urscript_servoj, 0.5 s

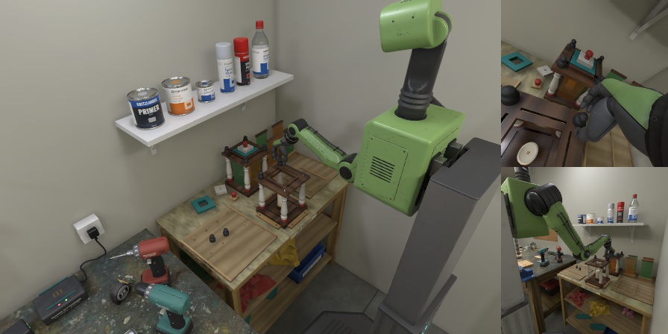R joints 30 1 78 -76 7, 635 -163 233, -7 6 -100, 99 -11 -8, 40, tips 15 19 124, 24 74 126, 6 74 125, -10 40 66. Torso joints 868. Base. Camera -215 698 1067, 63 -51 -58, -65 -76 -5
servoj([0.5248, 0.0191, 1.3699, -1.3263, 0.1194])
rq_move(149)
set_thumb([0.015, 0.019, 0.124])
set_index([0.024, 0.074, 0.126])
set_middle([0.006, 0.074, 0.125])
set_ring([-0.010, 0.040, 0.066])
set_torso([0.868])
set_base([0.000, 0.000, 0.0000])

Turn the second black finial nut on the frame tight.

servoj([0.4499, -0.0136, 1.4320, -1.2025, -0.4106])
set_ring([-0.010, 0.040, 0.065])
set_base([0.000, 0.000, 0.0004])
